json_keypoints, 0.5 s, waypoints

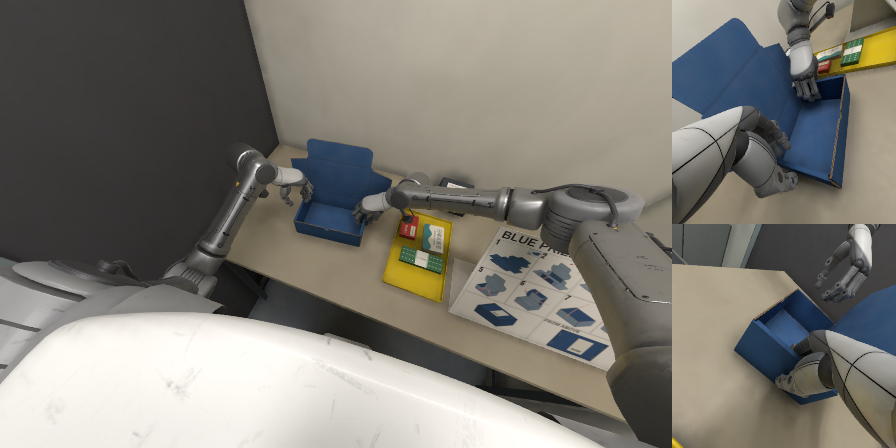R 595 37 813, 6 0 -100, -10 100 0, 5, tips 19 55 133, 26 77 135, 7 76 134, -11 75 130. L 552 282 905, 0 0 -100, -71 71 0, 35, tips 14 -25 134, 25 -76 135, 7 -76 135, -11 -77 131. Base. Head 16 57. Camera 123 21 1498, 53 16 -84, 28 -96 0
{"right": {"points": [588.4, 36.5, 932.8, 596.2, 24.7, 813.0, 593.8, 49.2, 812.9], "thumb": [19.5, 55.3, 132.5], "index": [25.6, 76.5, 135.4], "middle": [7.4, 75.6, 133.6], "ring": [-10.7, 74.6, 130.1]}, "left": {"points": [552.8, 282.4, 1024.7, 533.1, 301.7, 904.8, 571.7, 263.1, 904.7], "thumb": [14.4, -25.2, 133.9], "index": [25.1, -76.3, 135.5], "middle": [6.6, -75.8, 135.1], "ring": [-10.9, -76.7, 131.2]}, "base": [0.0, 0.0, 0.000], "head": [0.287, 0.986]}

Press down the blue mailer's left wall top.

{"right": {"points": [588.4, 36.6, 932.8, 595.9, 27.2, 813.0, 594.0, 47.1, 812.9], "thumb": [12.5, 69.4, 126.7], "index": [25.0, 69.0, 133.9], "middle": [6.5, 69.9, 131.9], "ring": [-11.0, 73.0, 130.4]}, "left": {"points": [549.3, 285.7, 1008.2, 527.9, 303.5, 888.3, 570.6, 269.3, 888.1], "thumb": [14.2, -25.7, 133.8], "index": [25.1, -76.6, 135.5], "ring": [-10.9, -76.5, 131.2]}, "base": [-0.2, 0.0, 0.000]}
